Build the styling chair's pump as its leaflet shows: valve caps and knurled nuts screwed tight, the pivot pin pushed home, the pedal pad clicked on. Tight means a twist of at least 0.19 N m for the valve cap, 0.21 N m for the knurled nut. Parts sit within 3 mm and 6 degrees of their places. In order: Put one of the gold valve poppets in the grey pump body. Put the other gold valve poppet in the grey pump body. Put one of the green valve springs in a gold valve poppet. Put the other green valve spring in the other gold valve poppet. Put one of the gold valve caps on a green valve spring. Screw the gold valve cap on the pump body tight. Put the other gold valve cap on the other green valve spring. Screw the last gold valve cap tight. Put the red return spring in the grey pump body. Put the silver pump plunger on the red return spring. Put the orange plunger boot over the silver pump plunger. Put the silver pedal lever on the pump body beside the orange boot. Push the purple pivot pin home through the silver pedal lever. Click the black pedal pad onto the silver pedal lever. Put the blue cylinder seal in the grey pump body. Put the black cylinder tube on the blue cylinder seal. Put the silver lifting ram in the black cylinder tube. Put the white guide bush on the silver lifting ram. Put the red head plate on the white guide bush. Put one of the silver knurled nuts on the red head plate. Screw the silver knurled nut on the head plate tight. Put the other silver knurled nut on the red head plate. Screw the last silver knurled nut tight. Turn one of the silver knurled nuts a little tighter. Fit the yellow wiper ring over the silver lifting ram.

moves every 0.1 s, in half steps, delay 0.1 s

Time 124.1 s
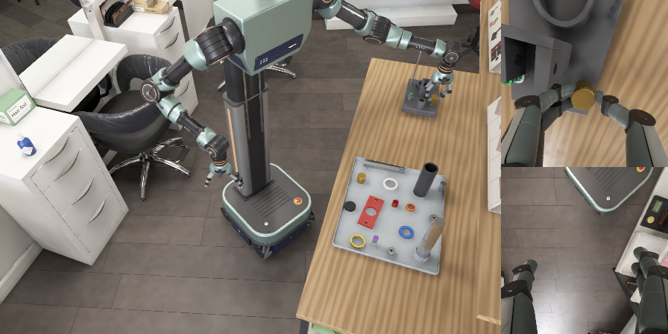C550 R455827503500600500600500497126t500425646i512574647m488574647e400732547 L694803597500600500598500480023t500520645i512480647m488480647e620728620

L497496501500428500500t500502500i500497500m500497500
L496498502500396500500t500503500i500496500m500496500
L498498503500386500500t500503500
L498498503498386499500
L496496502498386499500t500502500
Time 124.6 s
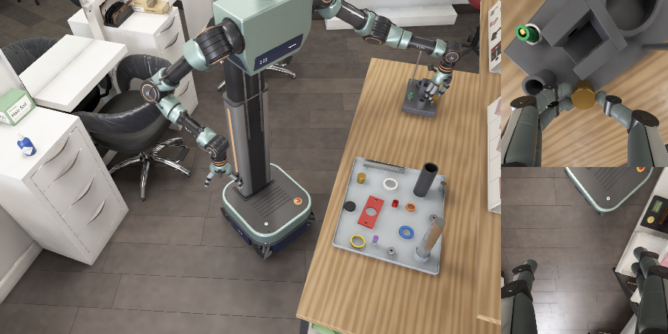C550 R455827503500600500600500497126t500425646i512574647m488574647e400732547 L694803597499600500585500552031t500525646i512476647m488476647e620727619

L495496504500386500500t500495500i500505500m500506500
L496496502500386500500
L497498501500400500500i500505500
L497498501500442500500t500495500i500505500m500501500
Lt500496498i500503499m500504498
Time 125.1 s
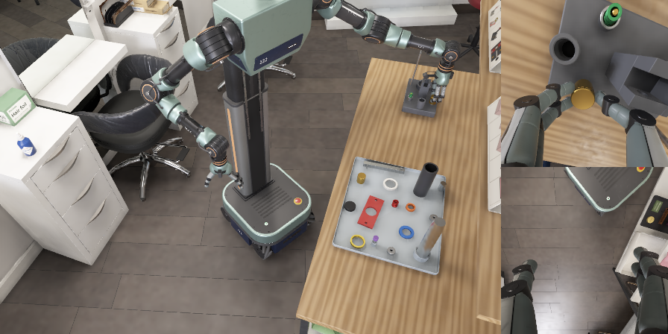C550 R455827503500600500600500497126t500425646i512574647m488574647e400732547 L694802598500600500505500600025t500521646i512479647m488479647e620728621

L497498501t500491497i500506498m500508497
L497498501500500500500t500490496i500507497m500509497
L497498501
L497498501500514500500
L498498499500556500500
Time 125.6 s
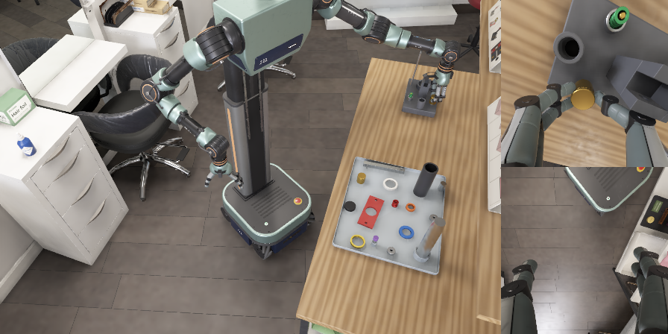C550 R455827503500600500600500497126t500425646i512574647m488574647e400732547 L694803598500600500503500600023t500520645i512480646m488480647e619728621

L500498500500594500500
L500498500500610500500
L498496499500614500500
L498496499500612500500t500489496i500508498m500509497
L498498499500612500500t500487495i500509497m500511497
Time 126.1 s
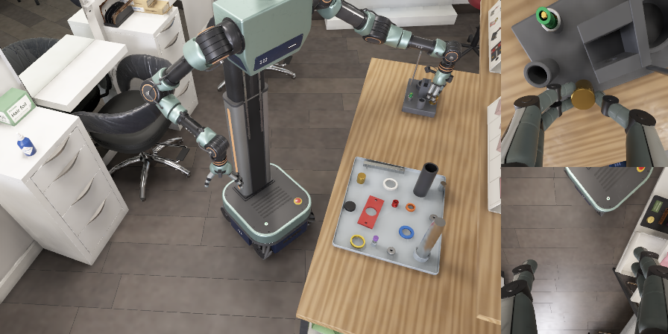C550 R455827503500600500600500497126t500425646i512574647m488574647e400732547 L694803598499600500580501560022t500520645i512481646m488480646e620727620

L498498499500614500500
L497496498500612500500t500489496i500508498m500509498
L497496498500578500500t500495499i500503499m500504499
L497498501t500501500i500499500m500499500
L497498501498470499500t500502500i500498500m500498500
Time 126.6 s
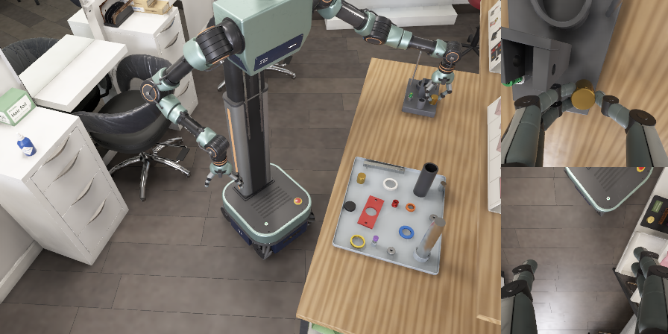C550 R455827503500600500600500497126t500425646i512574647m488574647e400732547 L694803597499600500598501479023t500521646i512480646m488480647e620727619

L496498502498418499500t500503500i500497500m500497500
L498498503500392500500t500504500i500496500m500496500
L498496503500386500500
L497496501500388500500
L496498502500386500500
